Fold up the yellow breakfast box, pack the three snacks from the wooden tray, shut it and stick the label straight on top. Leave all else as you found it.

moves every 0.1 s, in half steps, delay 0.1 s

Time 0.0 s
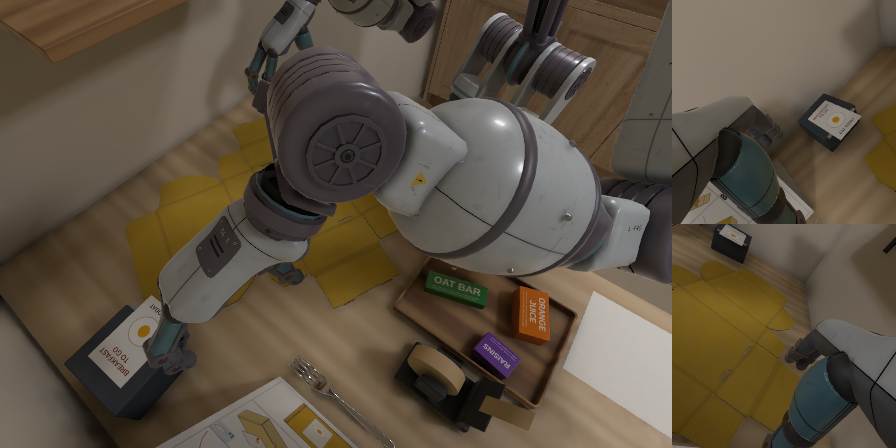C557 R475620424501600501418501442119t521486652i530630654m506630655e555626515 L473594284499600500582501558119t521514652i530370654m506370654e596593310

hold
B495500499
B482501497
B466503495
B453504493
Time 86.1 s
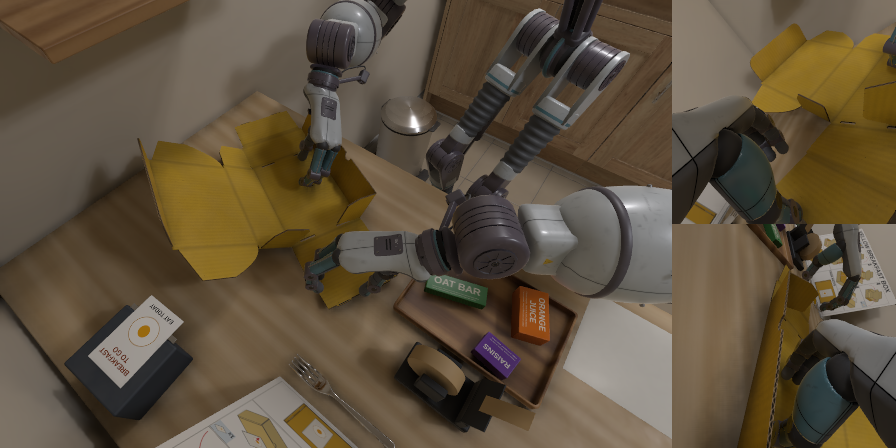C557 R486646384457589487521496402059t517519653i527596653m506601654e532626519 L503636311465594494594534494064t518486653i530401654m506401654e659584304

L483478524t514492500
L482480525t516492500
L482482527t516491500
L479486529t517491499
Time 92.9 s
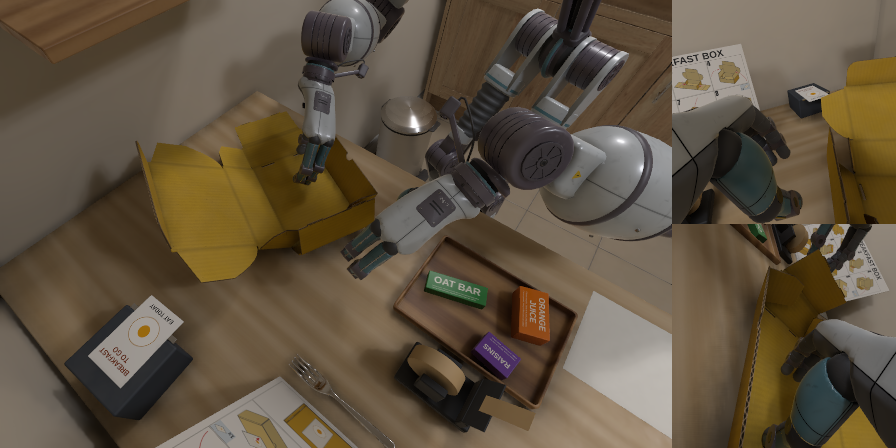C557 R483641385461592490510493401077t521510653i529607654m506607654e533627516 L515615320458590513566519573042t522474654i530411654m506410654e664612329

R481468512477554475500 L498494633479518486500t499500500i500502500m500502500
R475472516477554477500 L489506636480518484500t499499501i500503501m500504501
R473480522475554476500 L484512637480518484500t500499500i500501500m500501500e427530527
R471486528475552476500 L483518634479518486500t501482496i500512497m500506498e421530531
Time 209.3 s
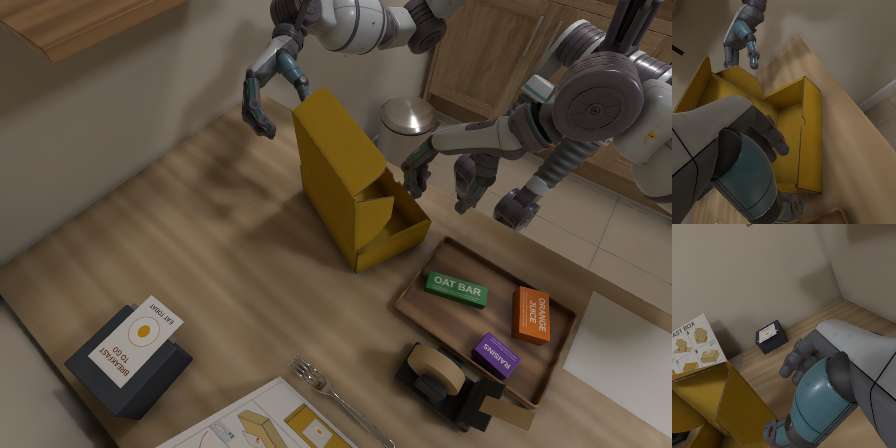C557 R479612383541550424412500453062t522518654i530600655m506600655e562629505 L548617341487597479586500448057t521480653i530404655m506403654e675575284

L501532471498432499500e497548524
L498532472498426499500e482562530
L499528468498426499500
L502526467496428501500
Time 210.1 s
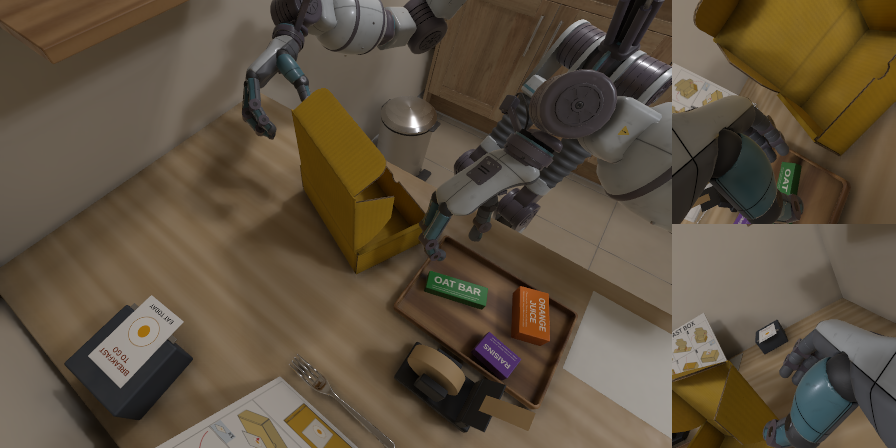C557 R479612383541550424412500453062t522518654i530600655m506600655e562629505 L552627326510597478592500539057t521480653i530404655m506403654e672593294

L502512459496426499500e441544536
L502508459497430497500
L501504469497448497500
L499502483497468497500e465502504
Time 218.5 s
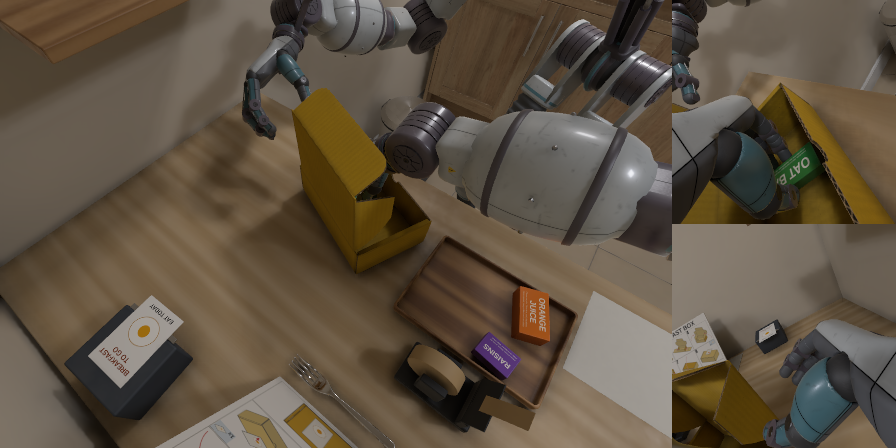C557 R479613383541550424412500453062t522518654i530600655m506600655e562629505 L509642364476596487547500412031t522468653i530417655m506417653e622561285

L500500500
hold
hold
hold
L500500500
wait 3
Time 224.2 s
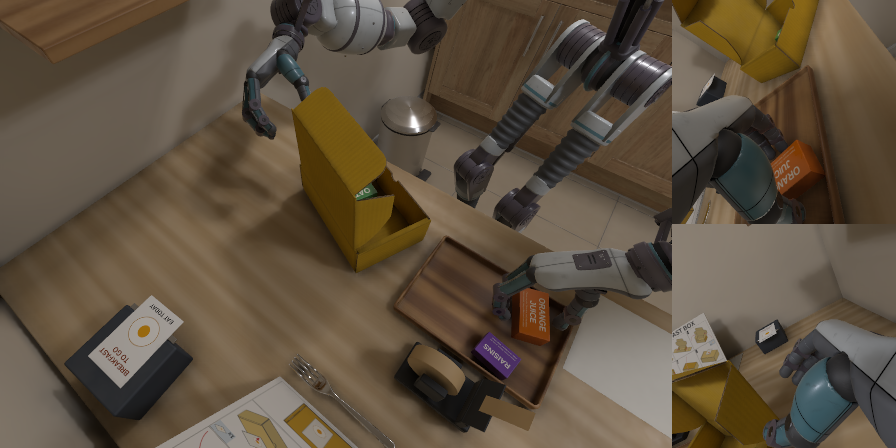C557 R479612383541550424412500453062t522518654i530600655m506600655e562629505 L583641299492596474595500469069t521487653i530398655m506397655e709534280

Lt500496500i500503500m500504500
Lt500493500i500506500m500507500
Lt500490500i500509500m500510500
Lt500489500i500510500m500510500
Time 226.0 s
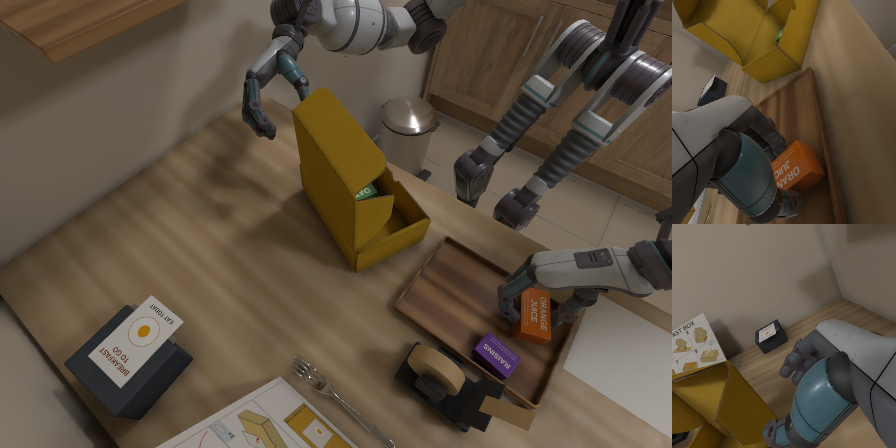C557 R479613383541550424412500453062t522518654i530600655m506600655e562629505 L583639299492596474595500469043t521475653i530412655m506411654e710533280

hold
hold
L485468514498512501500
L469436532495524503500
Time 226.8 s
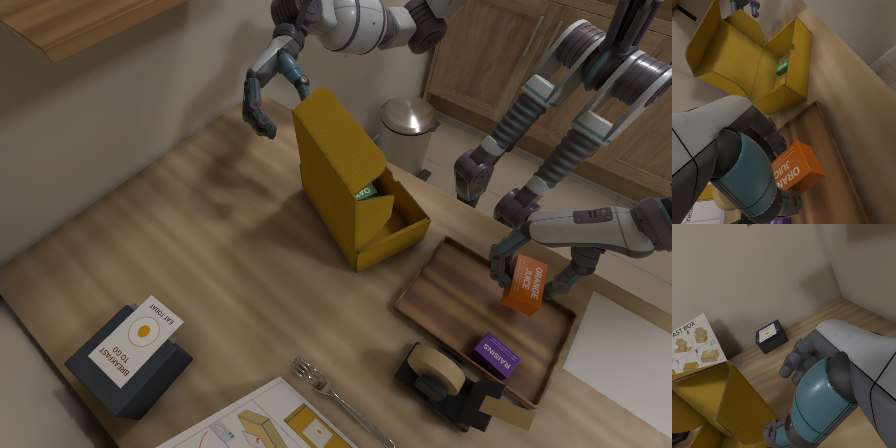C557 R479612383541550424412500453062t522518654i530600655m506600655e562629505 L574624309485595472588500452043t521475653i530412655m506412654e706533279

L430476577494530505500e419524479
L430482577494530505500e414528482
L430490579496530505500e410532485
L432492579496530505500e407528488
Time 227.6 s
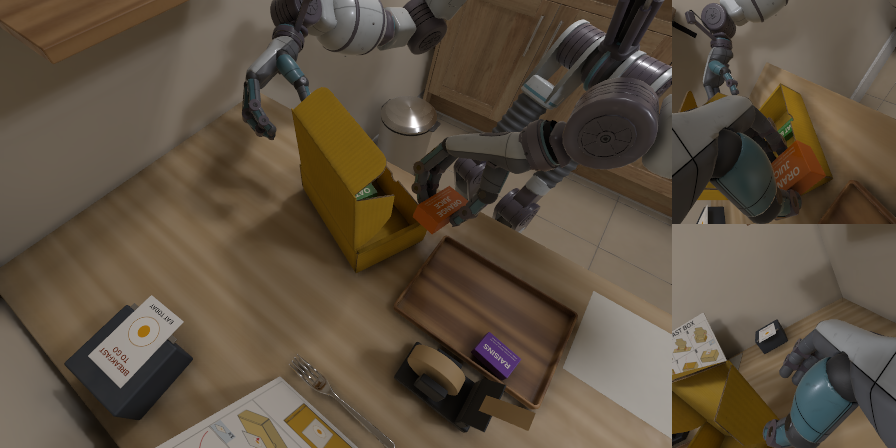C557 R479613383541550424412500453062t522518654i530600655m506600655e562629505 L545618341467591475559500419043t521475653i530412655m506412654e669544273

L420504542499518504500
L406516505500506500500e411510510
L412538481504500493500e417508512
L429560480509500484500
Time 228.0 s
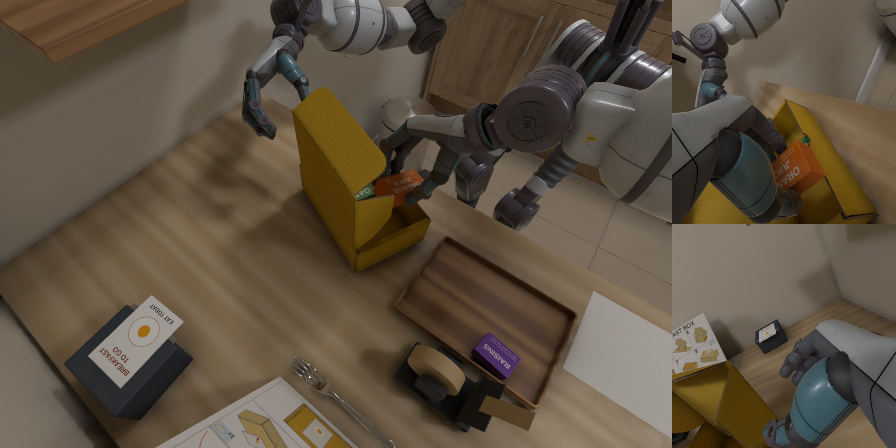C557 R479612383541550424412500453062t522518654i530600655m506600655e562629505 L528620351462590479548499412043t521475653i530412655m506411654e650548274

L459586485512500481500
L480590492512500481500
L497570497
L501534498
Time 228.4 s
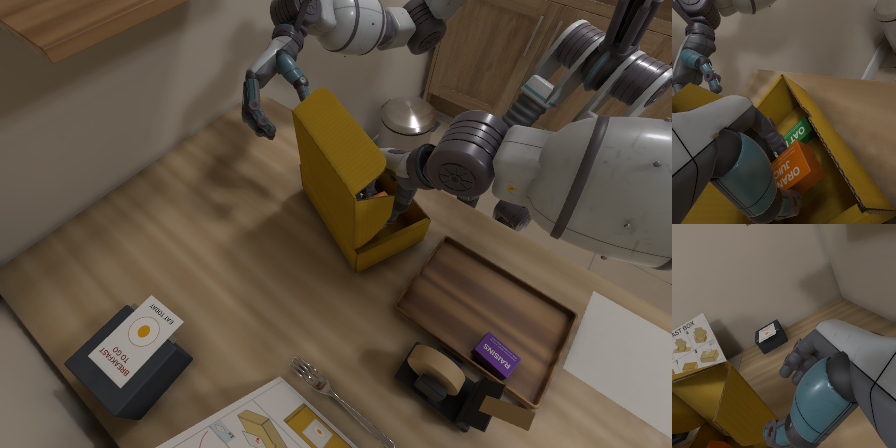C557 R479613383541550424412500453062t522518654i530600655m506600655e562629505 L518636348474596486548500412043t521475653i530412655m506411654e636553278

L502516499500500500500
L502512501
L500508500
hold
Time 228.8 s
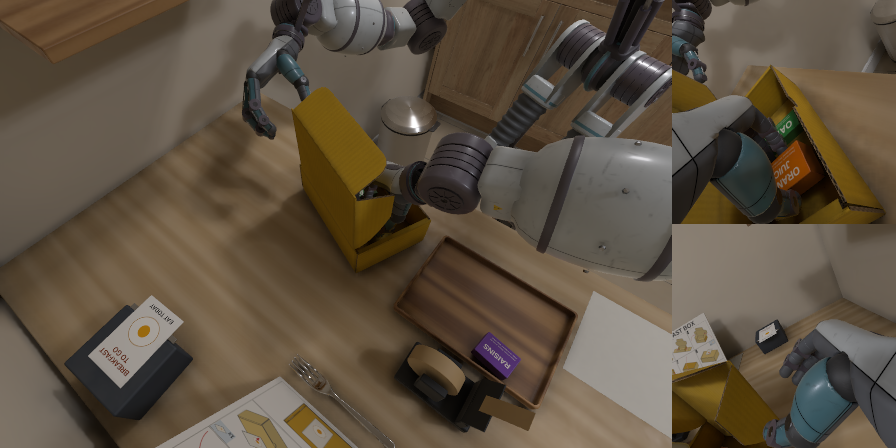C557 R479612383541550424412500453062t522518654i530600655m506600655e562629505 L518641348476596487547500412043t521475653i530412655m506411654e635556279

hold
L500502500
Lt501493499i500504500m500502500
Lt500498500i500501500m500501500
Lt500501500i500500499m500499500
Li500499500
Lt500501500i500499500m500499500
Li500499500m500499500
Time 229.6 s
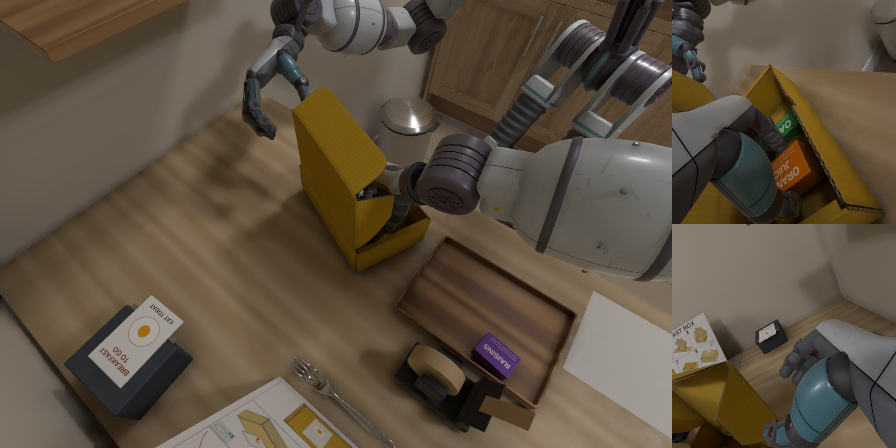C557 R479613383541550424412500453062t522518654i530600655m506600655e562629505 L518642348476596487547500412046t521477653i530410655m506410655e635556279

Lt500503500i500497500m500497500
Lt500507500i500493500m500493500
Lt500505500
hold
hold
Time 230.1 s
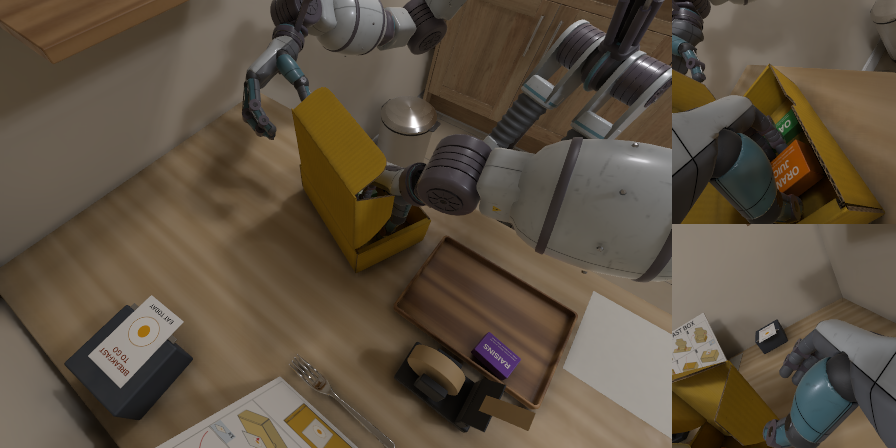C557 R479613383541550424412500453062t522518654i530600655m506600655e562629505 L518642348476596487547500412058t521482653i530404655m506404655e635556279

Lt501500500
hold
hold
Lt500499500
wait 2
L509458505496500507500t500503500i500496500m500496500e514476490
L519418508491500514500t500507500i500493500m500493500e532460483
L533396514487500521500t500510500i500490500m500490500e553460478
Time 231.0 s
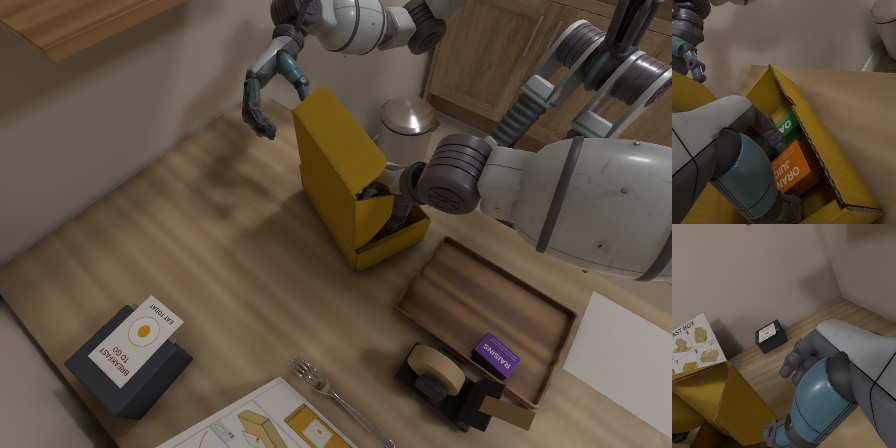C557 R479613383541550424412500453062t522518654i530600655m506600655e562629505 L519639348474596486547500412060t522482653i530402655m506402655e636555278

L551412518489500522500t500508500i500492500m500492500e566474483
L573440514493500515500e581482483
L590462500e588478485
L592486472e598472486
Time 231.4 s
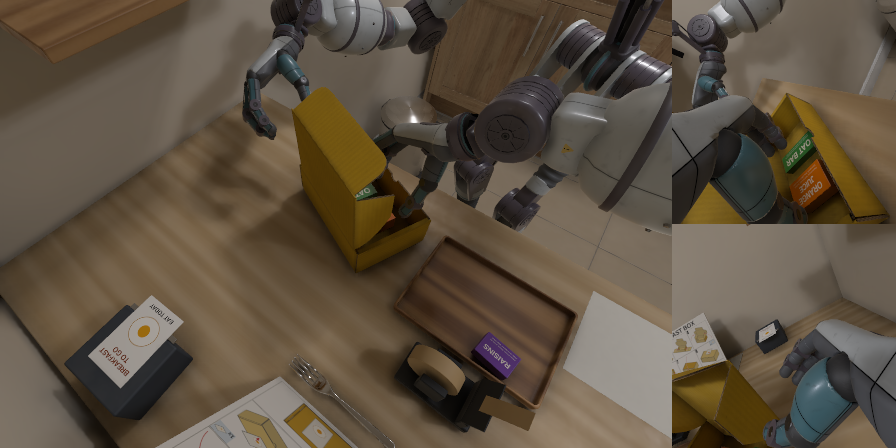C557 R479612383541550423412500453062t522518654i530600655m506600655e562629505 L528621351461590479548500412080t521492653i530392655m506392655e650548274

L583494440e605464490
L573498420e606460497
L562504412501498498500e598464501
L546518410502494494500e574474504
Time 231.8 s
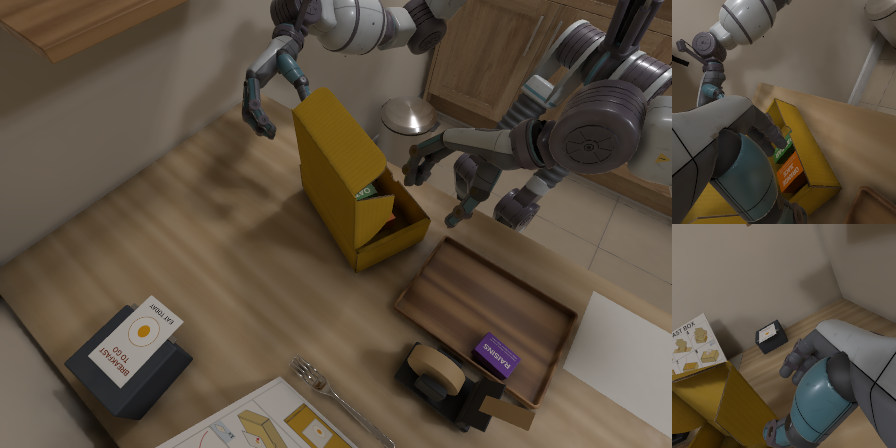C557 R479612383541550424412500453062t522518654i530600655m506600655e562629505 L546618341461590479547500412081t521492653i530391655m506391655e671541272

L534536408503488490500e553486504
L524538407505486491500e541490504
L525536405505486491500e536492505
L527526404505486491500e534490506
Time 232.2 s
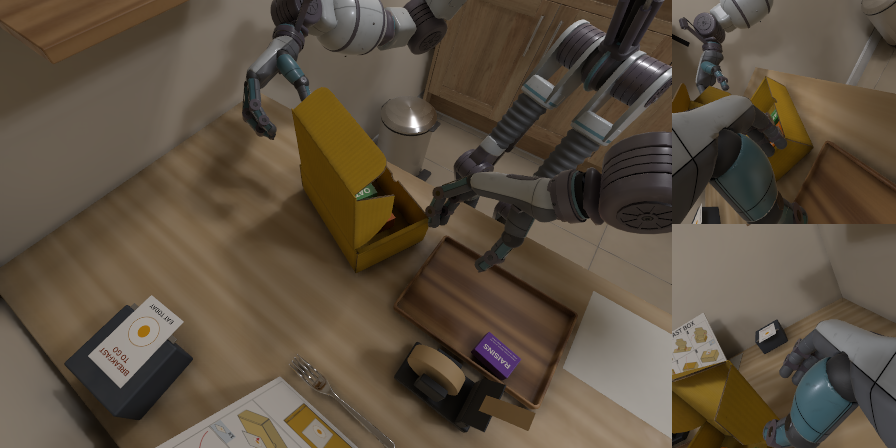C557 R479613383541550424412500453062t522518654i530600655m506600655e562629505 L554624322466592479553500415081t521492653i530391655m506391655e684537273

L530522402505484491500e534490506
L528516402505484491500e532490506
L529512400505484491500e525492506
L527508399506486494500e524490505
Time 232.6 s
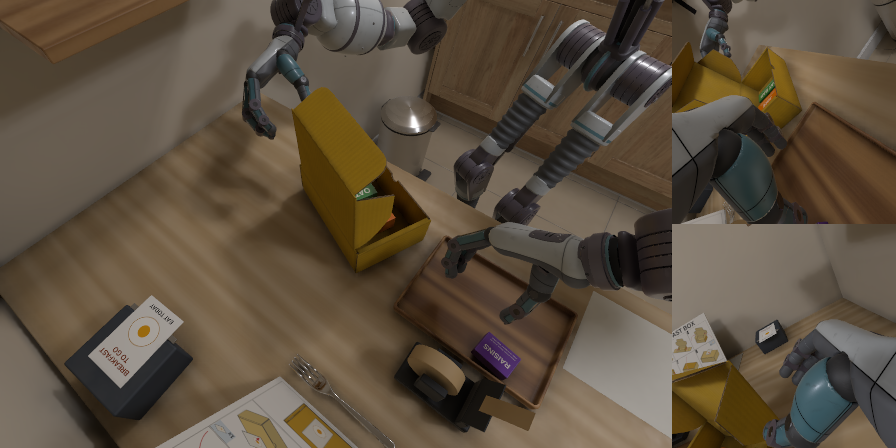C557 R479613383541550424412500453062t522518654i530600655m506600655e562629505 L560629302474594479562500422081t521492653i530391655m506391655e691535274

L525506405506486494500
L516506440
L506502479
hold
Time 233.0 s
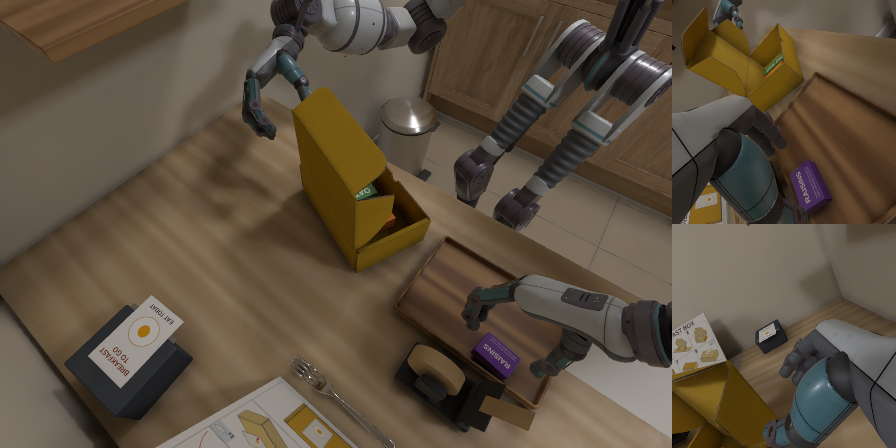C557 R479613383541550424412500453062t522518654i530600655m506600655e562629505 L565630284480596481569501427081t521492653i530391655m506391655e695534275

L499498502
hold
hold
L499534496
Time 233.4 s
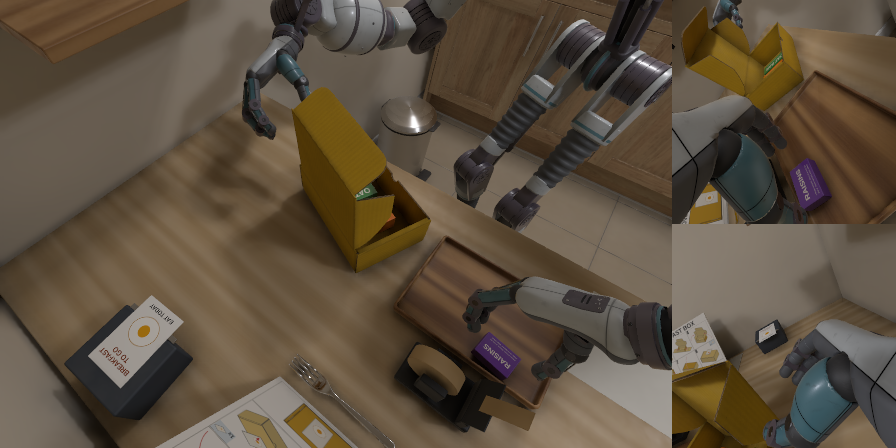C557 R479613383541550424412500453062t522518654i530600655m506600655e562629505 L565630284480596481569500427081t521492653i530391655m506391655e695534275

L498562493500498500500
L497564495
L497538497
L500516500
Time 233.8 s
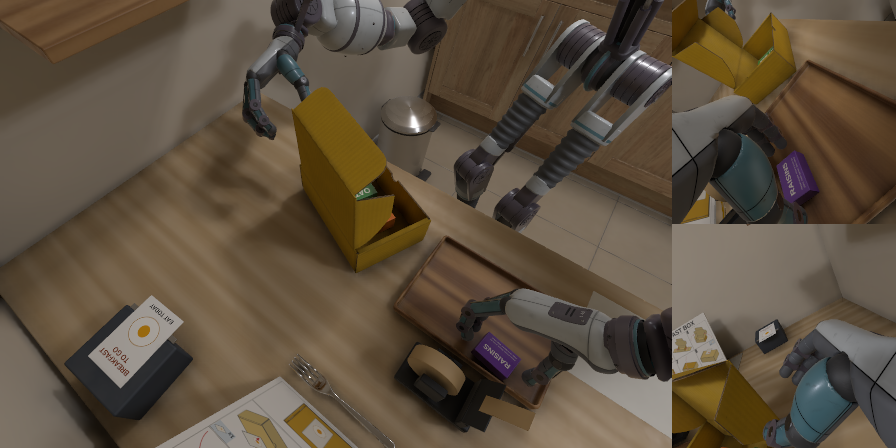C557 R479613383541550424412500453062t522518654i530600655m506600655e562629505 L565639283480596481569500428081t521492653i530391655m506391655e692537275

hold
hold
hold
Lt500498500i500502500m500502500
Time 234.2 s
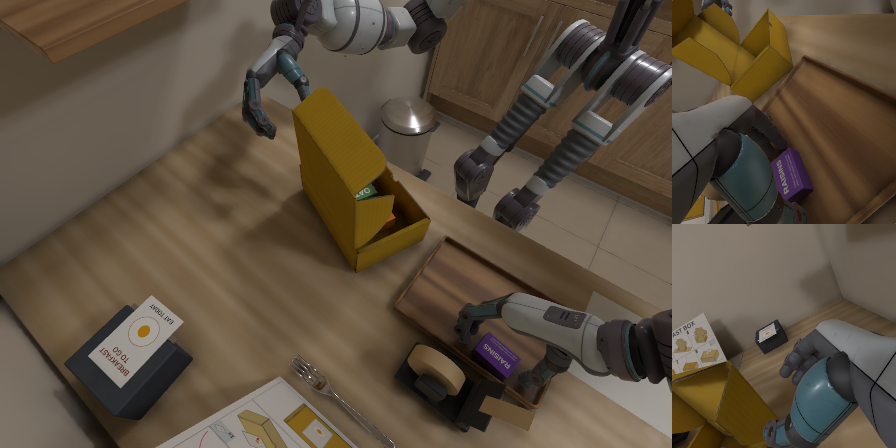C557 R479612383541550424412500453062t522518654i530600655m506600655e562629505 L565641283480596481569500428081t521492653i530391655m506391655e691538275

Lt500495500i500505500m500505500
Lt500492500i500508500m500508500
Lt500490500i500510500m500510500
Lt500490500i500511500m500511500
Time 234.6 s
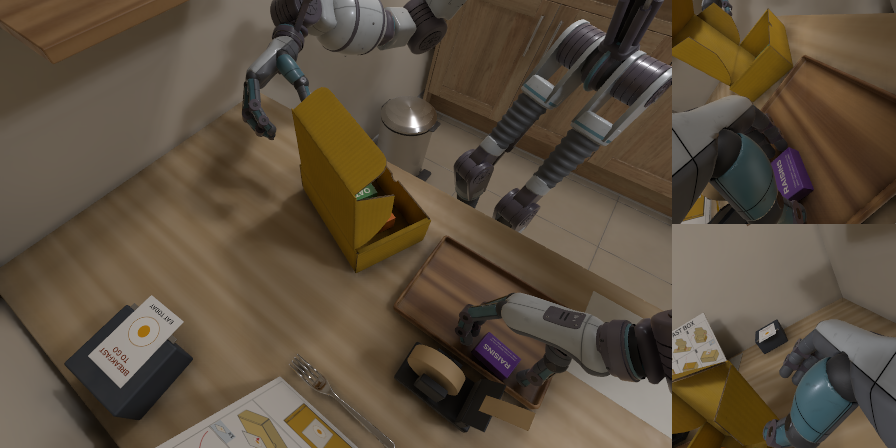C557 R479613383541550424412500453062t522518654i530600655m506600655e562629505 L565641283480596481569500428071t521488653i530396655m506396655e691538275

Lt500491500i500505500m500505500
Lt500503500i500501500m500501500
Lt500499499i500502499m500501499
Lt500495499i500505499m500503499
Lt501490499i500505499
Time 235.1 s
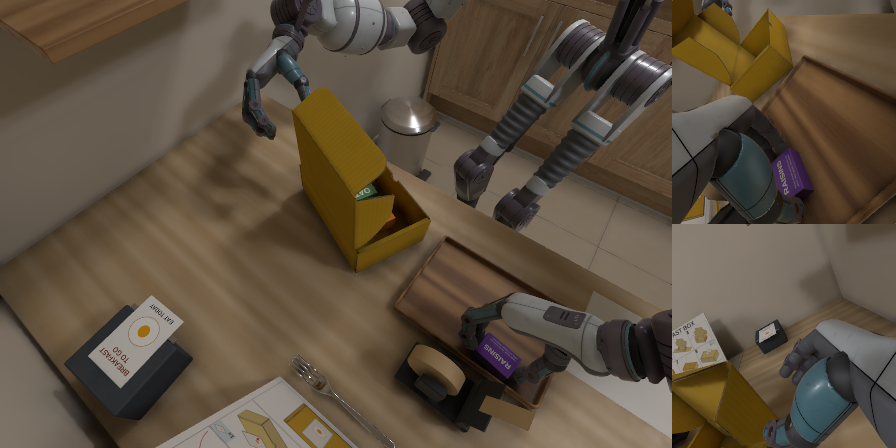C557 R479613383541550424412500453062t522518654i530600655m506600655e562629505 L565641283480596481569500428058t522483653i530405654m506404654e691538275

hold
Lt500490499i500506500m500504500
Li500507500
Lm500505499
L500498500
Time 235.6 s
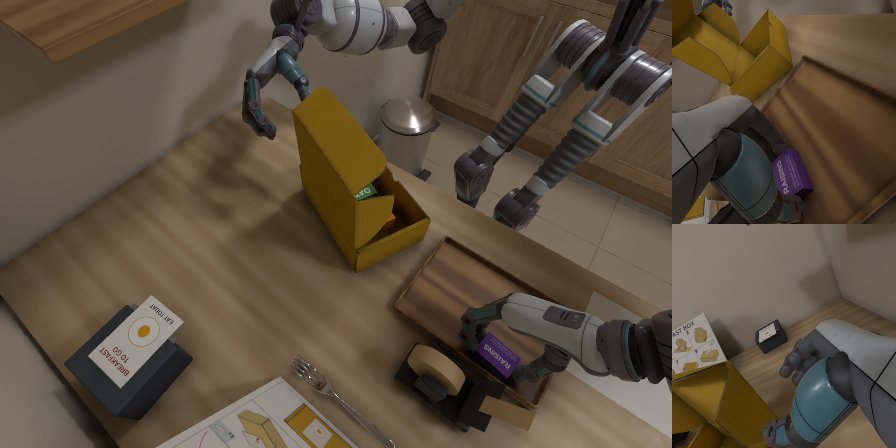C557 R479612383541550424412500453062t522518654i530600655m506600655e562629505 L565641283480596481569500428055t521481653i530406655m506405655e691538275

L500482500
L500468500
L500474500
L500490500
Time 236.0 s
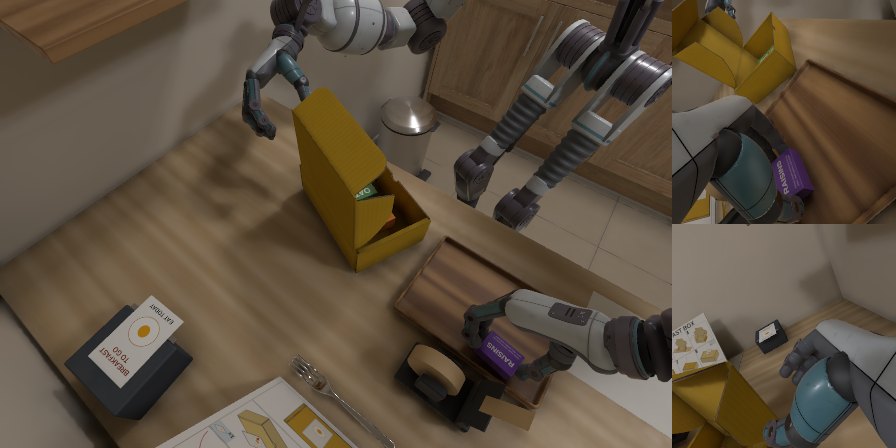C557 R479612383541550424412500453062t522518654i530600655m506600655e562629505 L565637283480596481569500428055t521481653i530406655m506405654e692537275

hold
hold
L495466524498504501500
L489434551497508503500
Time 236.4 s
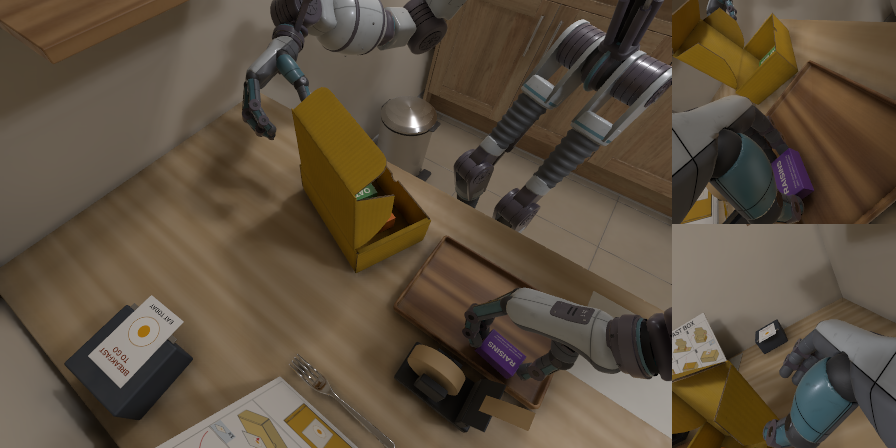C557 R479613383541550424412500453062t522518654i530600655m506600655e562629505 L565637283480596481569500428055t521481653i530406655m506405654e693537275

L482428578494512505500e501478498
L479448596496512505500
L474460605496510505500
L474470607496510505500
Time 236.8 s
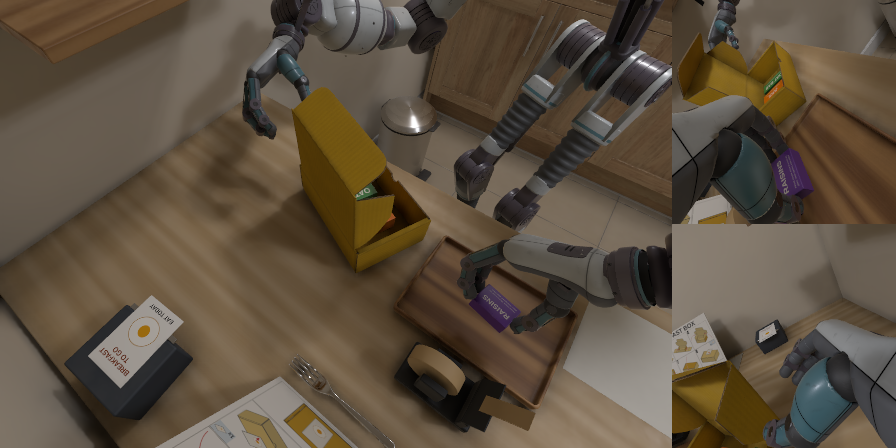C557 R479612383541550424412500453062t522518654i530600655m506600655e562629505 L561624300475595479563500423055t521481653i530406655m506405654e693533275

L474476607496512505500
L474482607498512506500
L467488609498510508500e444514491
L459492607498510508500
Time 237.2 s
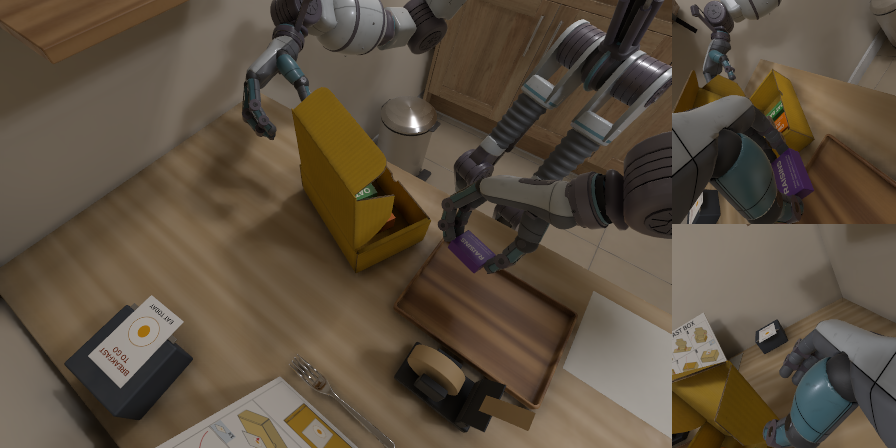C557 R479612383541550424412500453062t522518654i530600655m506600655e562629505 L555619322470593479557500418055t521481653i530406655m506405654e687536273

L446494601496512505500
L438498594496512505500
L433500590498510508500e397532502
L431502583498510508500
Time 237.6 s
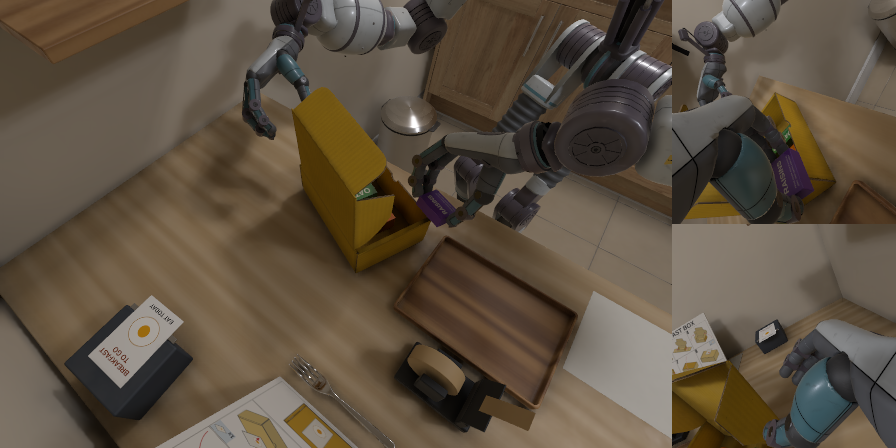C557 R479613383541550424412500453062t522518654i530600655m506600655e562629505 L543618342465591478551499414055t521481653i530406655m506405654e669541272

L423504547
L418510508500502500500
L419520486505500491500
L428532482511500485500
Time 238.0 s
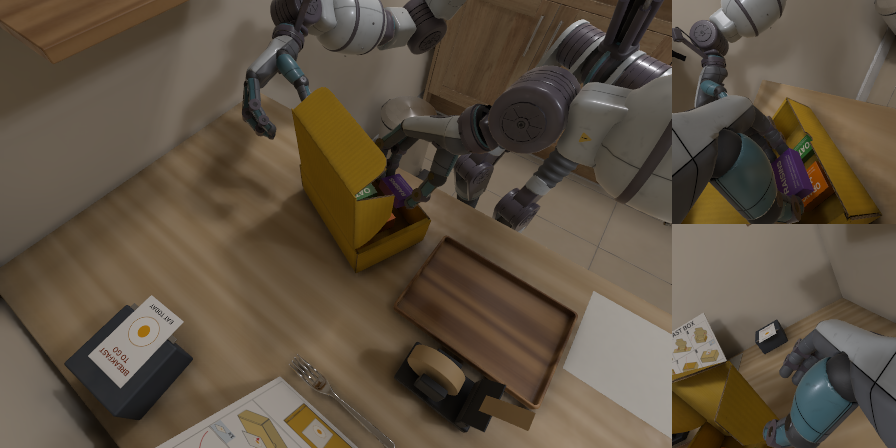C557 R479612383541550424412500453062t522518654i530600655m506600655e562629505 L527620350463590479548499412055t521481653i530406655m506405654e650546274

L448550484512500481500
L470562489510500482500e454514513
L489550495505500489500
L497528497503500497500
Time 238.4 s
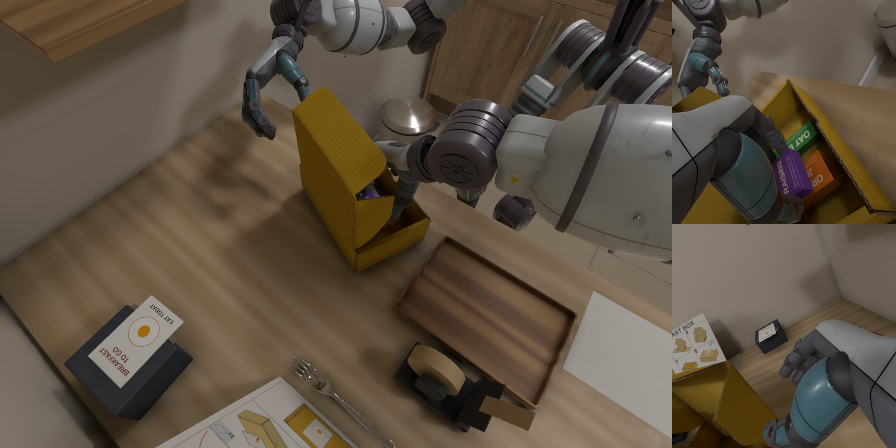C557 R479613383541550424412500453062t522518654i530600655m506600655e562629505 L518631348475596486548500412055t521481653i530406655m506405654e637548277

L502516499
L502512501
L500508500
hold
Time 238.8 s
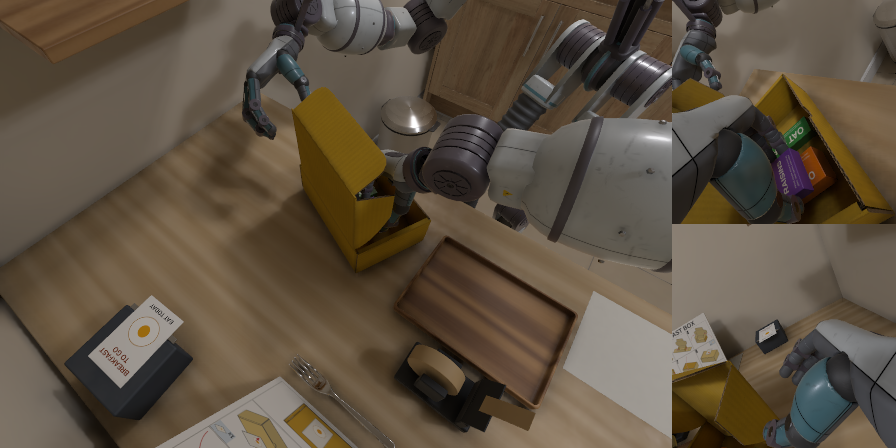C557 R479612383541550424412500453062t522518654i530600655m506600655e562629505 L518634348475596487548500412055t521481653i530406655m506405654e636550277

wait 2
Lt501495500i500503500m500502500
Lt501500500i500501500m500501500
Lt500501500i500499500m500499500
hold
Lt500501500i500499500m500499500
Li500499500m500498500
Lt500505500i500494500m500495500
Lt500506500i500492500m500493500
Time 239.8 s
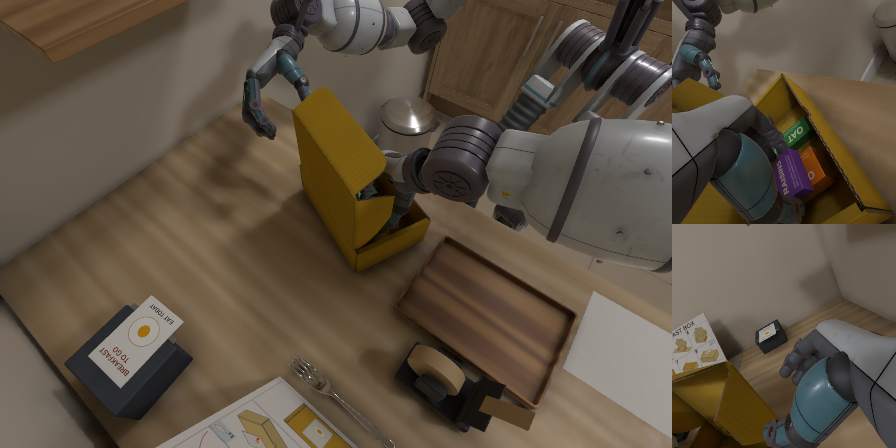C557 R479613383541550424412500453062t522518654i530600655m506600655e562629505 L518634348475596487548500412060t521484653i530404655m506403655e635550277

Lt500504500
Lt500501500
hold
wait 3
R498506501503494505500 L515468507496500505500t500495500i500503500m500504500
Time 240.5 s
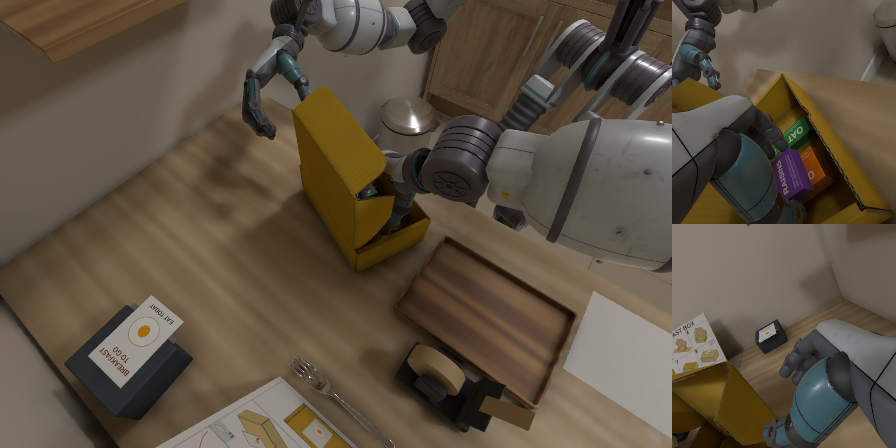C557 R479612383541550424412500453062t522518654i530600655m506600655e562629505 L518634348475596487548500412072t521488653i530396655m506397655e635550277

R496510501508490509500 L529436513492500512500t500492500i500506500m500507500
R493510502509488511500 L547428517487500521500t500495500i500509500m500505500
R494510505509488511500 L564444517487500523500t500496500i500505500m500505500
R494514505507488511500 L579466508493500515500t500497500i500505500m500505500e584484484
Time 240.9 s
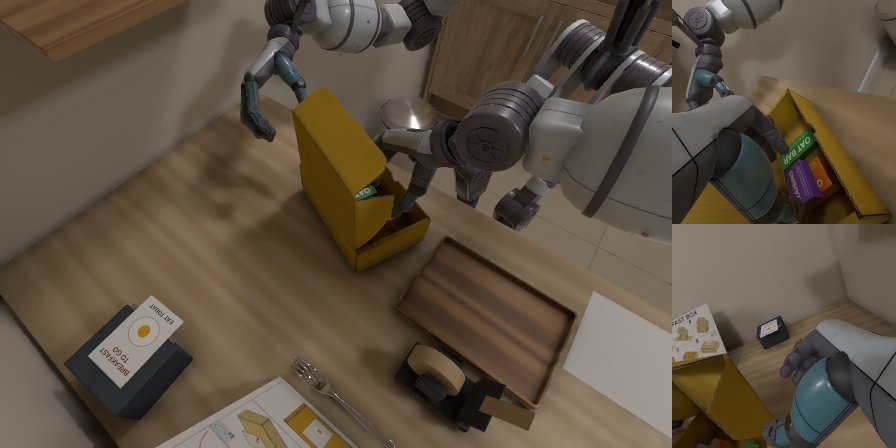C557 R478615384543556429415498447062t522518654i530600655m506600655e558627506 L525623350466592481548499412059t521482653i530404655m506402655e642547275

R493512502507488511500 L586478491498500506500t500497500
R491512501510488509500 L581490462t500501500i500501500m500501500
R491512501510488509500 L571496438t500497500i500503500m500501500
R493512502509488511500 L561500423t500499500i500501500
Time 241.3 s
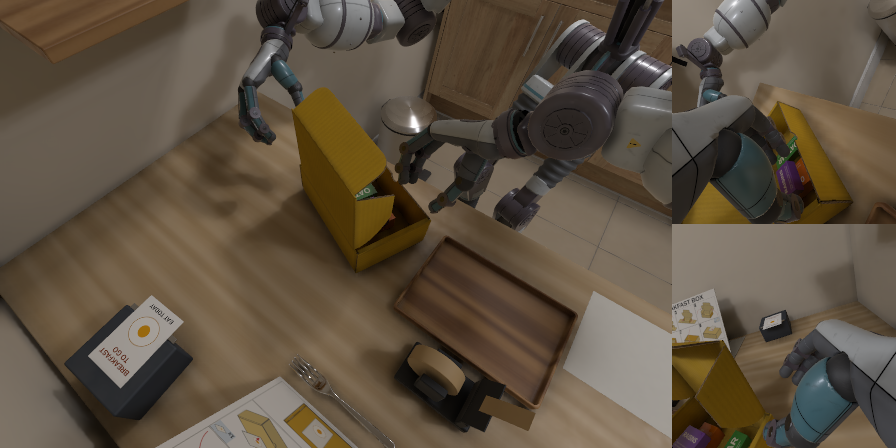C557 R476618385545563436421495439062t522518654i530600655m506600655e554624507 L541618346461590479548500412053t521480653i530407655m506407655e661543272

R495514503509488511500 L551498422502498499500
R495512503509488511500 L520474429512482495500t500499500i500499500
R493514502507488511500 L487450440523464492500e527472500
R491512503507488511500 L467434444530454490500m500499500
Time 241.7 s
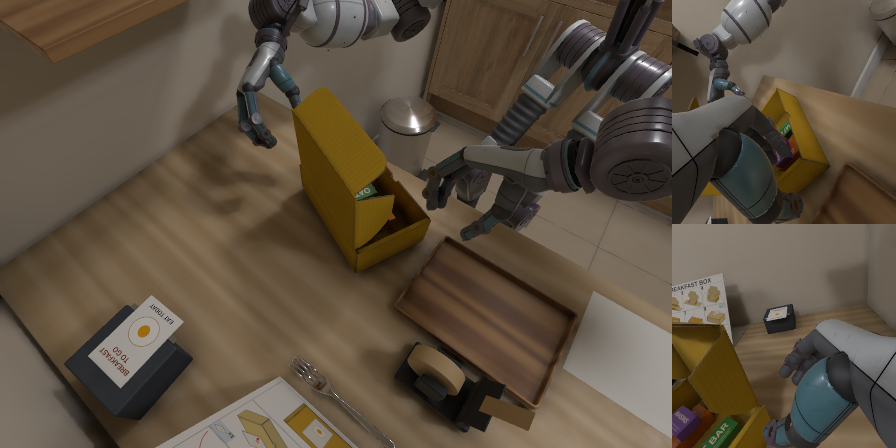C557 R476621386545570444427493432062t522518654i530600655m506600655e549621508 L549615331464591481555504416050t522478653i530408655m506407655e679537272

R493514504510488509500 L466434446531452488500t500499500
R495514503510488509500 L469434444530452490500
R496514501509488511500 L471434445530452492500
R496512501509488511500 L471434445530452492500
